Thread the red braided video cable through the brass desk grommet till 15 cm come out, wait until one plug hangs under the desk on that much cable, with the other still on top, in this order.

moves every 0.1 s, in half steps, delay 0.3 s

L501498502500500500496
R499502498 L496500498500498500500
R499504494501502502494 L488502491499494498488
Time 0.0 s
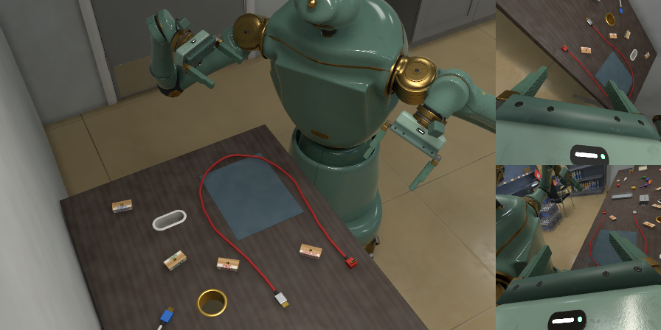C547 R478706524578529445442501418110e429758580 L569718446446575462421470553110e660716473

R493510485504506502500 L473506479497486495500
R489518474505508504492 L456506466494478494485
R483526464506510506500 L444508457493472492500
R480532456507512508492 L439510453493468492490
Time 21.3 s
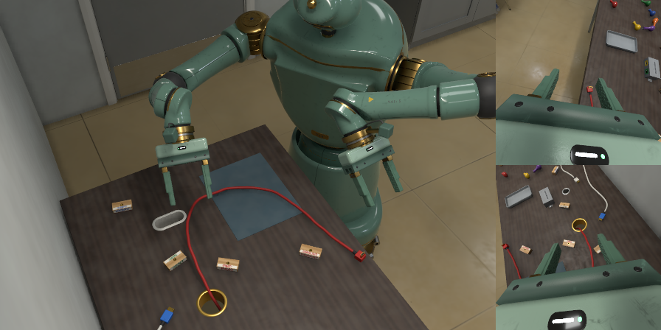C547 R461721430518565426403500477070e438724531 L567728435539564434414500449070e615674460

hold
hold
hold
hold
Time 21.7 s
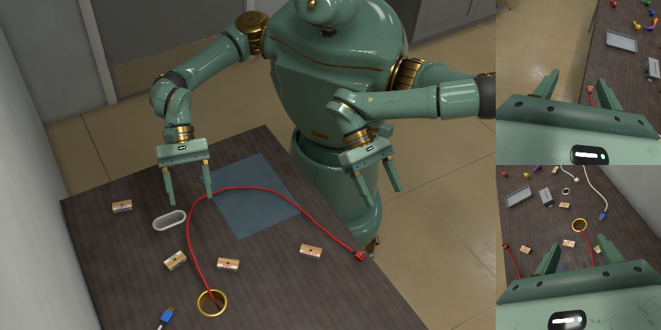C547 R461721430518565426403500477070e438724531 L567728435539564434414500449070e615674460

hold
hold
hold
hold
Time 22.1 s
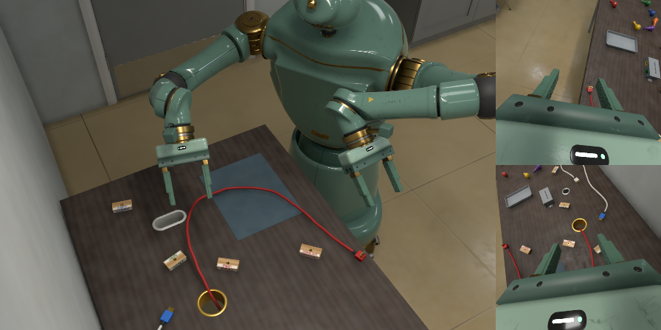C547 R461721430518565426403500477070e438724531 L567728435539564434414500449070e615674460

done
